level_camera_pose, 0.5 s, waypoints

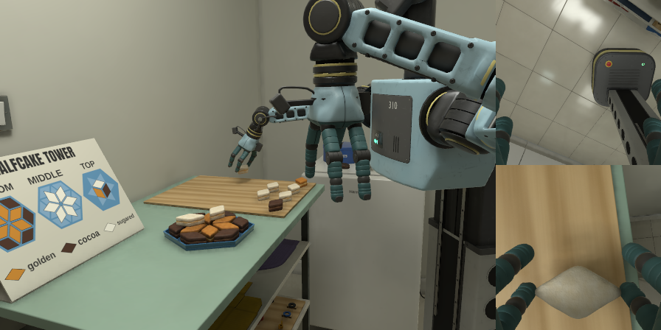R -46 337 1583, -42 88 23, 48 0 88, 69, tips 19 -43 131, 19 43 131, -19 44 130, -19 -45 131. L 120 148 567, 0 100 0, -12 0 99, 112, tips 19 66 131, 19 -66 131, -19 -66 131, -19 66 131. Base. Camera 419, -1 21 98, 100 4 0
R489584646458588523548500588069t500500500i500500500m500500500r500500500 L530537392500600500488500599112t500500500i500500500m500500500r500500500 B500500500

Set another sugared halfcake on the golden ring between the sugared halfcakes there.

R481578617453588511523500597069m500495501r500506500
